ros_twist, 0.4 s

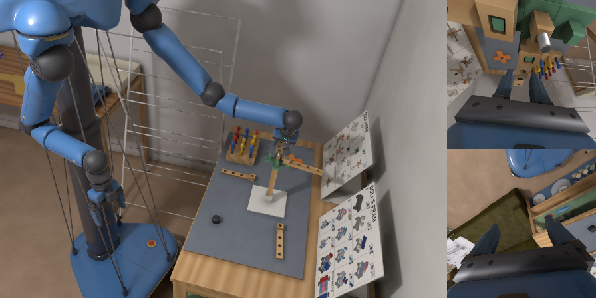R 225 -236 973, 14 -2 -99, 14 99 0, 94. L 621 375 1047, -22 45 -87, -96 -25 12, 36. Base. Camera 923 -878 2004, -32 71 -63, 89 46 7

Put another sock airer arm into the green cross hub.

right_twist: {linear: {x: 0.000, y: 0.000, z: 0.000}, angular: {x: 0.00, y: 0.00, z: 0.00}}
right_gripper: {position: 0.094}
left_twist: {linear: {x: -0.006, y: 0.031, z: 0.115}, angular: {x: -0.08, y: -0.14, z: 0.14}}
left_gripper: {position: 0.036}
cmd_vel: {linear: {x: 0.000, y: 0.000}, angular: {z: 0.000}}
